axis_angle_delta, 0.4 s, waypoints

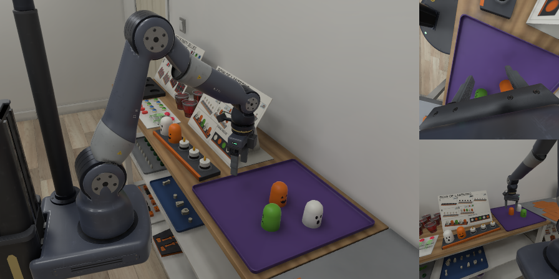R 473 74 131, -1 1 -100, 68 74 0, 72. Base. Camera 108 -792 738, 26 84 -48, 96 -28 2

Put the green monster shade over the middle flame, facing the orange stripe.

position: 4.8 -15.4 -2.8; rotation: -0.18 -0.07 0.98 2.4
base: 0.0 0.0 0.0
